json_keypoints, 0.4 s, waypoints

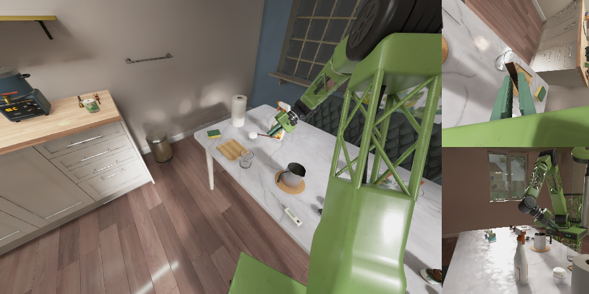R 699 271 204, -52 56 -65, -21 65 73, 12. Base. Camera 16 231 698, 67 32 -67, 43 -90 0
{"arm": {"points": [761.4, 204.3, 281.4, 702.1, 260.6, 192.0, 695.5, 281.3, 215.2]}, "base": [0.0, 0.0, 0.000]}

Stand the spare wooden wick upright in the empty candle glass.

{"arm": {"points": [715.7, 262.2, 267.6, 639.7, 327.3, 199.9, 651.7, 348.8, 212.9]}, "base": [0.0, -0.1, 0.000]}
